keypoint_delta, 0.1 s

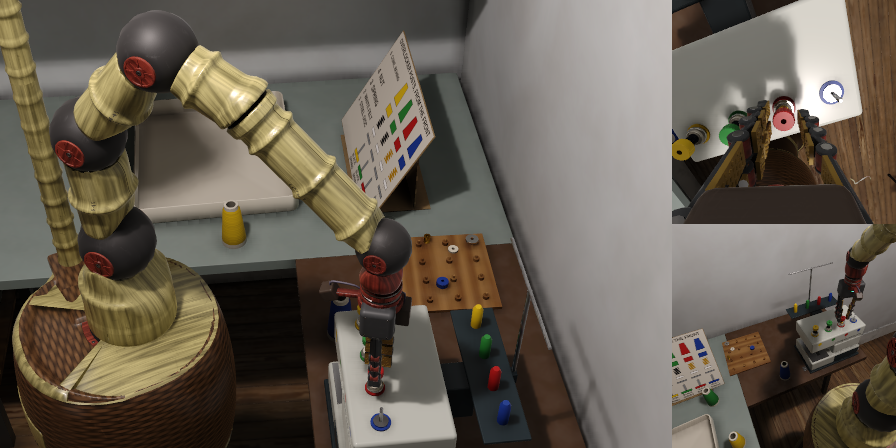R 68 1247 984, -1 100 1, -17 1 -99, 32. Base. Camera 1521, 0 69 73, 100 0 0

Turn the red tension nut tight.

R501500500472499499525499503 B500500500
